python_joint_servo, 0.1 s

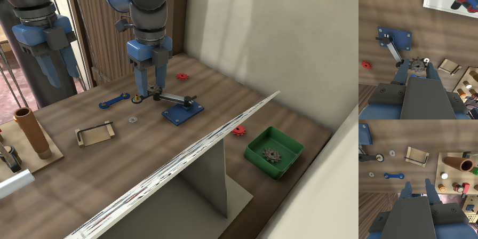R joints -35 -13 128 0 -109 23, 311 -57 978, 9 6 -99, 20 -98 -4, 38. L joints -17 0 108 0 -107 17, 420 112 938, 2 0 -100, 0 -100 0, 47. Torso joints 797. Base. Camera 808 -184 1276, -51 53 -68, 68 73 6
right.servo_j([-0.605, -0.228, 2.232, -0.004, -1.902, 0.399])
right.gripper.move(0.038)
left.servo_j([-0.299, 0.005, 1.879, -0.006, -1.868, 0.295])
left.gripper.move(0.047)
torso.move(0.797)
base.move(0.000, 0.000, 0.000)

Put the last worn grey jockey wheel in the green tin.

right.servo_j([-0.639, -0.160, 2.181, -0.001, -1.917, 0.110])
left.servo_j([-0.205, 0.098, 1.771, -0.021, -1.809, 0.198])
left.gripper.move(0.037)
